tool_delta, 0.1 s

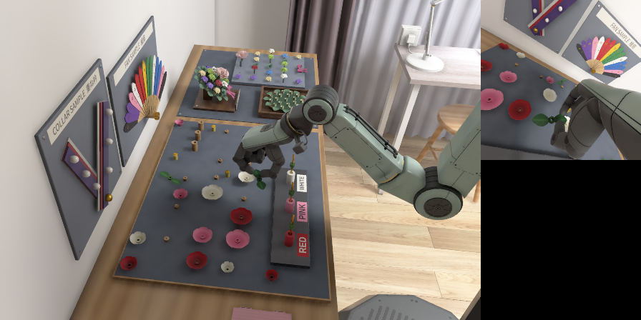R 67 712 822, -2 100 -1, -93 -1 37, 6, tips 22 37 129, 24 72 131, 8 53 78, -13 50 69. Base. Camera 809, 2 63 78, 100 -4 0

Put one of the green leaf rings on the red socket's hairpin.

R536463486501499512494t500504499i501496498m500500500r500500500 B500500500
